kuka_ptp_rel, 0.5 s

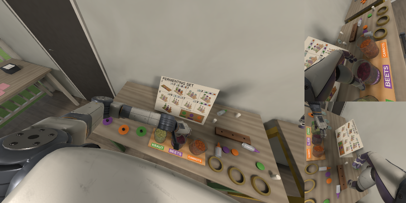R joints 62 94 -54 100 119 -71 -46, 440 -461 427, 0 0 -100, 64 77 0, 44, tips 15 17 124, 24 76 125, 6 77 125, -10 40 66, -21 39 60. L joints 48 26 -87 114 28 -59 35, 380 -58 149, 1 0 -100, -54 84 0, 75, tips 15 -2 126, 24 -90 125, 6 -95 126, -10 -41 66, -22 -39 59. Torso joints 914. Base. Head 20 52. Camera 120 25 768, 57 21 -79, 35 -94 0

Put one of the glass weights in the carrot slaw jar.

R: PTP_REL {A1 -0.09, A2 0.07, A3 -0.14, A4 -0.21, A5 0.18, A6 0.09, A7 -0.36}
R: GRIP(44.6)
L: PTP_REL {A1 1.76, A2 15.16, A3 2.33, A4 2.17, A5 2.98, A6 9.27, A7 -2.63}
L: GRIP(55.8)
L: SET_thumb({thumb_x 0.2, thumb_y -12.1, thumb_z 0.3})
L: SET_index({index_x 0.1, index_y -6.9, index_z 0.1})
L: SET_middle({middle_x 0.0, middle_y 20.6, middle_z 0.0})
